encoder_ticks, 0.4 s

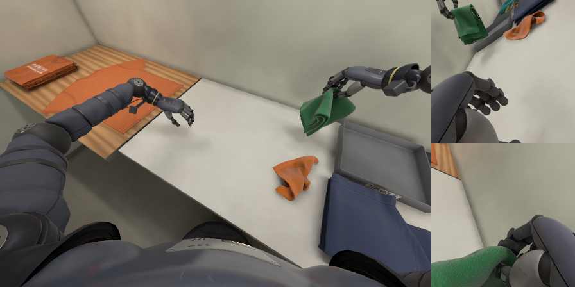R joints 79 76 -70 99 98 -44 -11, 593 -351 254, 29 17 -94, 82 47 34, 4, tips 15 43 122, 22 62 126, 4 62 126, -12 57 122, -27 57 109. L joints 67 47 -73 71 130 -72 -84, 558 196 87, -2 -31 -95, 7 95 -31, 50, tips 15 -14 125, 21 -79 126, 4 -80 126, -12 -80 122, -28 -82 110. Torso joints 662. Base. Head 6 54. Camera 123 7 563, 58 6 -81, 10 -100 0
2949,2915,1250,3171,3165,1553,1922,4,15,43,122,22,62,126,4,62,126,-12,57,122,-27,57,109,2811,2583,1217,2857,3528,1227,1094,50,15,-14,125,21,-79,126,4,-80,126,-12,-80,122,-28,-82,110,662,0,0,2048,2112,2666

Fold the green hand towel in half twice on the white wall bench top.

2948,2918,1250,3174,3157,1556,1933,0,19,69,107,20,41,118,5,51,121,-12,55,121,-27,57,109,2811,2583,1217,2858,3528,1227,1094,50,15,-15,125,21,-79,126,4,-79,126,-12,-80,122,-28,-82,110,662,0,0,2048,2112,2666
